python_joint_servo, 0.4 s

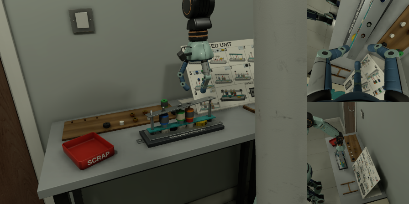R joints 1 15 117 0 40 3, 404 -6 154, 0 0 -100, 100 -6 0, 52, tips 0 -32 147, 31 18 147, -30 16 146. Torso joints 271. Base. Camera -199 371 357, 89 -31 -34, -36 -93 -7
arm.servo_j([0.011, 0.258, 2.047, -0.005, 0.696, 0.054])
arm.gripper.move(0.052)
arm.move_thumb(0.000, -0.032, 0.147)
arm.move_index(0.031, 0.018, 0.147)
arm.move_middle(-0.030, 0.016, 0.146)
torso.move(0.271)
base.move(0.000, 0.000, 0.000)

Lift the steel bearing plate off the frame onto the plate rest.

arm.servo_j([-0.047, 0.297, 2.020, -0.046, 0.712, 0.122])
arm.gripper.move(0.066)
arm.move_thumb(0.000, -0.041, 0.147)
arm.move_index(0.035, 0.021, 0.147)
arm.move_middle(-0.036, 0.021, 0.147)
